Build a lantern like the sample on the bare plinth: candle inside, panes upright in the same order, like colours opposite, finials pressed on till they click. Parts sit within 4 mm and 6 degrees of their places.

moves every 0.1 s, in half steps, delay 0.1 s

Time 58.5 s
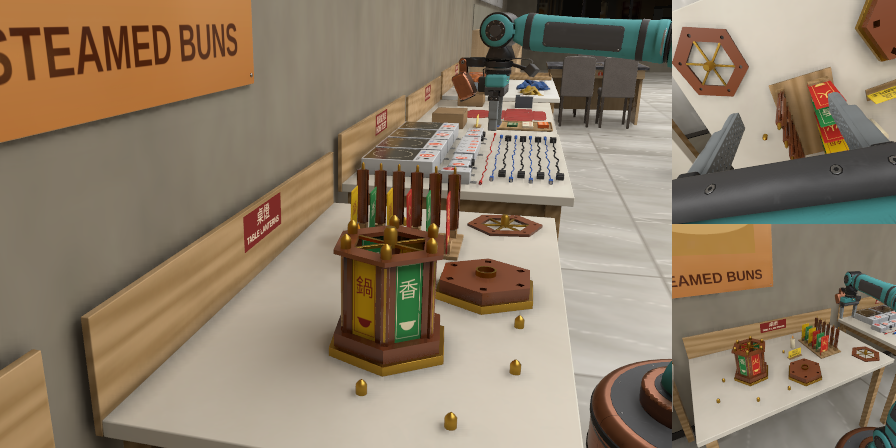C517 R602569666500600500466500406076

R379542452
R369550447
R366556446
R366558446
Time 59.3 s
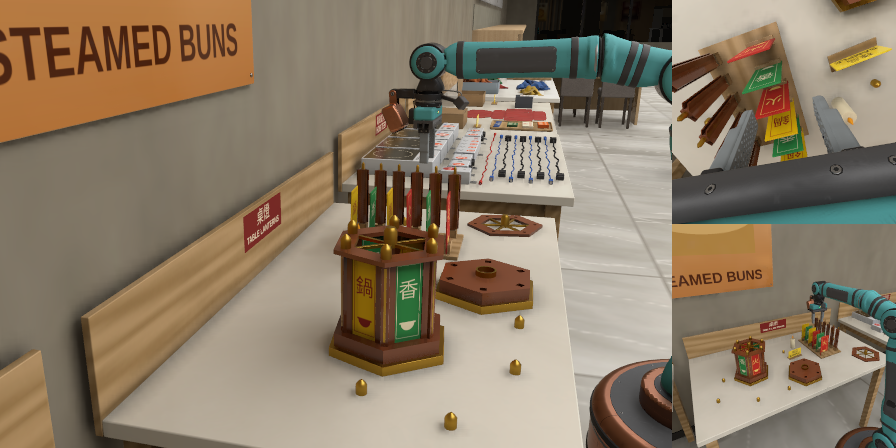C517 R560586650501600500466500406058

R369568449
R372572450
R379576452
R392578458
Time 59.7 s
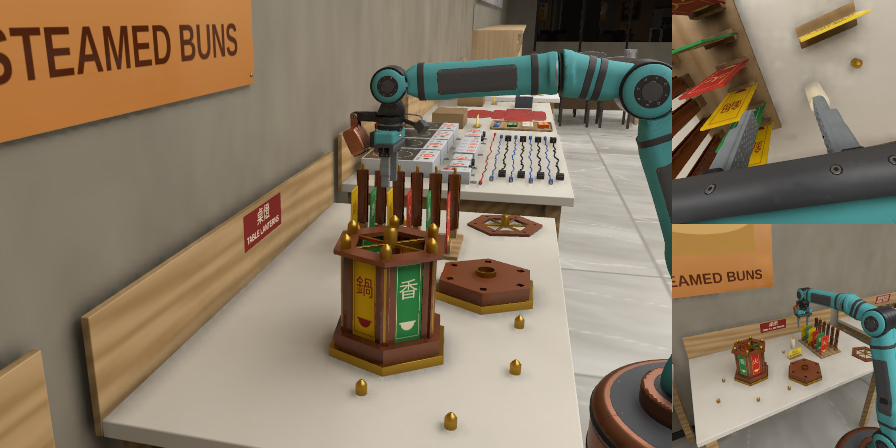C517 R536598640501600500466500406058

R414576467
R438570475
R467560486
R487546494
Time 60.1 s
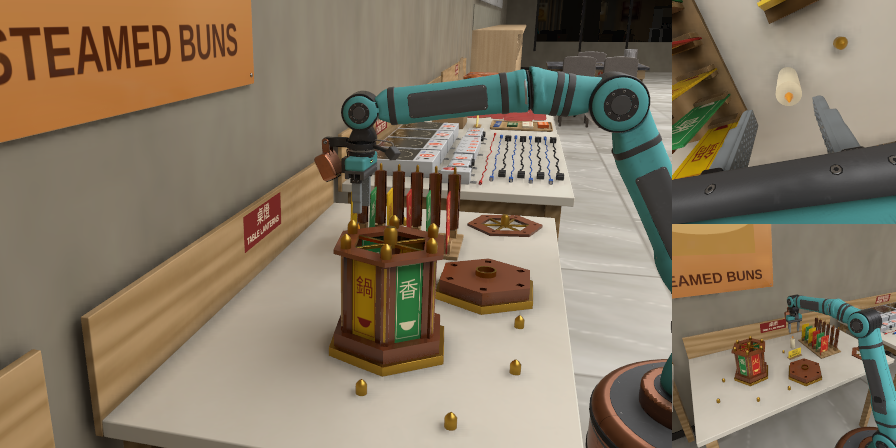C517 R519614633501600500466500406058

R498528501
hold
hold
hold
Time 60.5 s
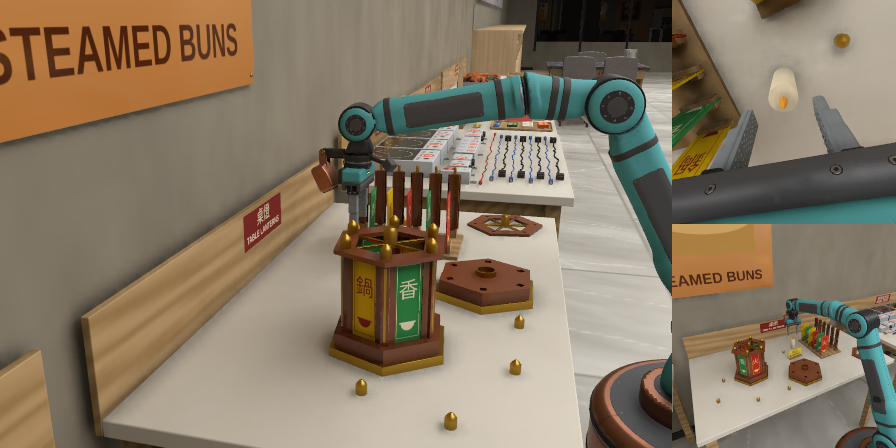C517 R518619633501600500466500406058

hold
hold
R503494501
R504494501
R504494501
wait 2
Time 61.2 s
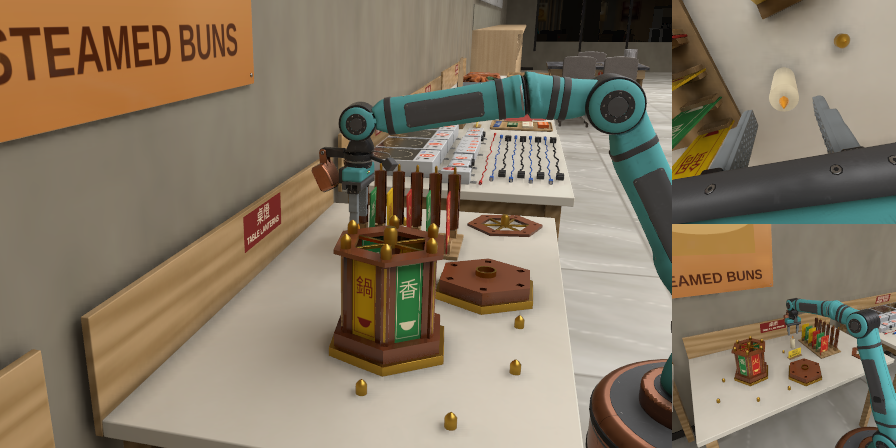C517 R518619633500600500466500406058

R501512502
R501526502
R501546502
R501556502
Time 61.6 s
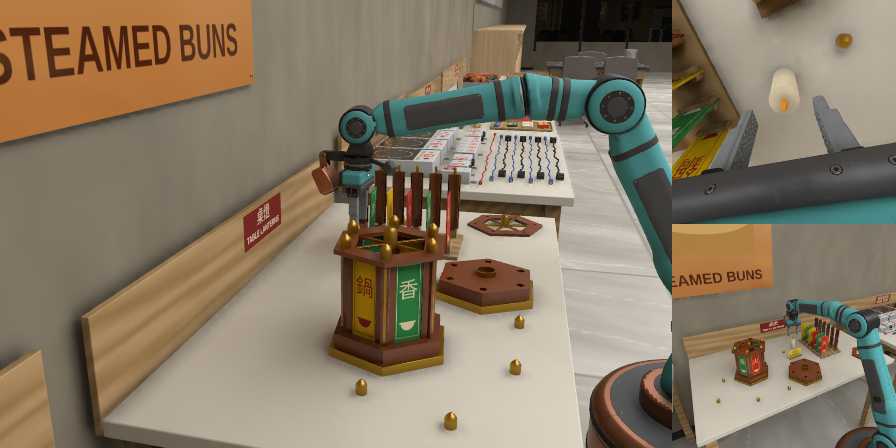C517 R518622633500600500466500406058

R502558499
R502550499
R502540499
R503528501
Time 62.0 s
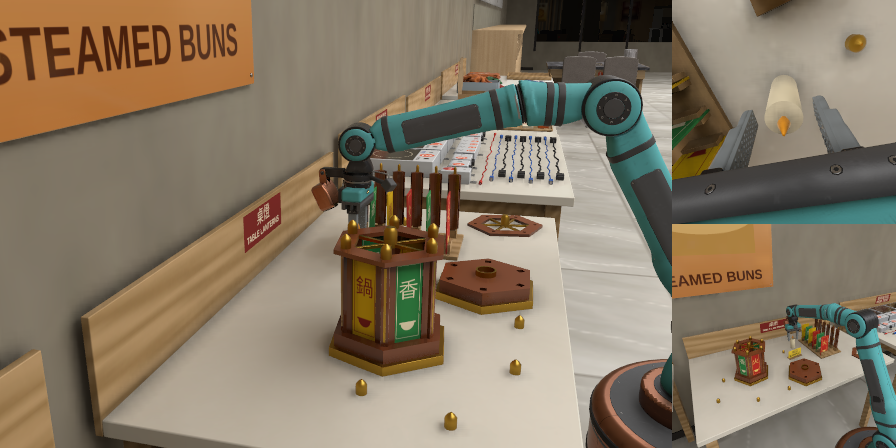C517 R517632633500600500466500406058

R503516501
hold
hold
R502496499500500500460
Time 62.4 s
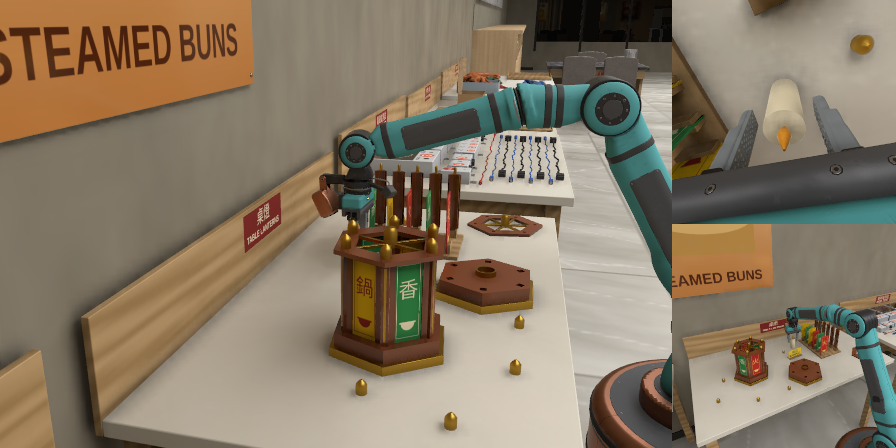C517 R518635633500600500466500406058

R503496501500500500460
R503496501500500500460
R503498501500500500465
hold
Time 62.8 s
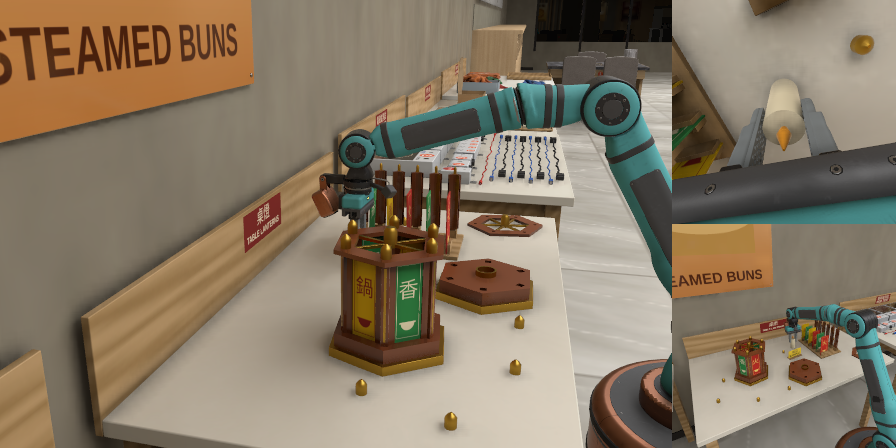C517 R518635633500600500466500406035

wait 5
R502474499
R502446499
R506408498
R513384493
R530376483
